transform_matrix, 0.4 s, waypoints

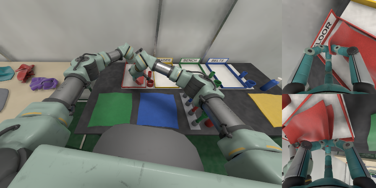R 624 142 909, 41 36 -84, -62 78 4, 0, tips 0 -10 143, 5 1 141, -9 2 144. L 814 170 910, 68 -5 -73, -29 -93 -21, 1, tips 0 13 144, 6 -3 143, -5 -4 142. Base. Head 8 52. Camera 102 12 1384, 60 9 -79, 14 -99 0
right matrix: -0.670 -0.623 0.405 0.624 -0.508 0.782 0.362 0.142 -0.542 0.037 -0.840 0.909; gripper: 0.000; thumb: 0.000 -0.010 0.143; index: 0.005 0.001 0.141; middle: -0.009 0.002 0.144
left matrix: 0.672 -0.291 0.681 0.814 -0.355 -0.934 -0.048 0.170 0.650 -0.210 -0.731 0.910; gripper: 0.001; thumb: 0.000 0.013 0.144; index: 0.006 -0.003 0.143; middle: -0.005 -0.004 0.142
base: 0.000 0.000 0.000
head: 0.141 0.908

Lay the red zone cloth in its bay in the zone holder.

right matrix: -0.669 -0.622 0.407 0.620 -0.507 0.782 0.363 0.169 -0.544 0.037 -0.838 0.887; gripper: 0.013; thumb: 0.000 0.006 0.133; index: -0.015 -0.009 0.125; middle: 0.017 -0.010 0.124
left matrix: 0.673 -0.291 0.681 0.810 -0.355 -0.934 -0.048 0.197 0.649 -0.210 -0.731 0.888; gripper: 0.012; thumb: 0.000 -0.006 0.133; index: -0.016 0.010 0.125; middle: 0.015 0.009 0.125
